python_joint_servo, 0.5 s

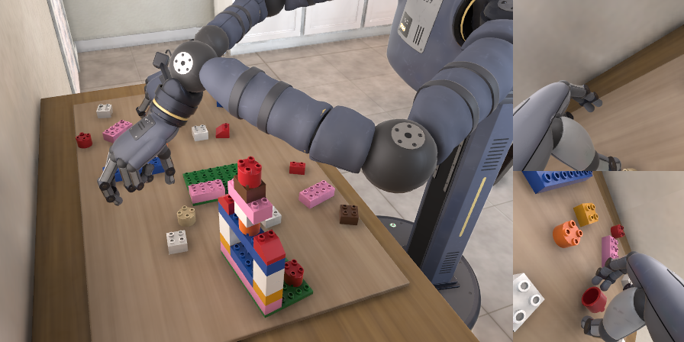R joints 71 21 -82 84 31 -76 38, 656 -91 31, 14 -39 -91, 93 35 -1, 45, tips 15 17 124, 24 77 125, 6 77 125, -10 40 65, -21 39 59. L joints 72 37 -65 82 42 -83 60, 679 249 102, -1 0 -100, -94 -35 1, 76, tips 15 -1 124, 24 -92 126, 6 -92 125, -10 -40 66, -21 -39 60. Torso joints 623. Base. Camera 587 833 576, -13 -78 -62, -99 16 1
right.servo_j([1.241, 0.374, -1.423, 1.463, 0.542, -1.320, 0.657])
right.gripper.move(0.045)
right.move_thumb(0.015, 0.017, 0.124)
right.move_index(0.024, 0.077, 0.125)
right.move_middle(0.006, 0.077, 0.125)
right.move_ring(-0.010, 0.040, 0.065)
right.move_little(-0.021, 0.039, 0.059)
left.servo_j([1.248, 0.648, -1.135, 1.437, 0.728, -1.440, 1.039])
left.gripper.move(0.076)
left.move_thumb(0.015, -0.001, 0.124)
left.move_index(0.024, -0.092, 0.126)
left.move_middle(0.006, -0.092, 0.125)
left.move_ring(-0.010, -0.040, 0.066)
left.move_little(-0.021, -0.039, 0.060)
torso.move(0.623)
base.move(0.000, 0.000, 0.000)

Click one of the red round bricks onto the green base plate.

right.servo_j([1.177, 0.479, -1.254, 1.435, 0.814, -1.128, 0.575])
right.move_thumb(0.014, 0.017, 0.124)
right.move_little(-0.021, 0.039, 0.060)
left.move_little(-0.021, -0.039, 0.059)
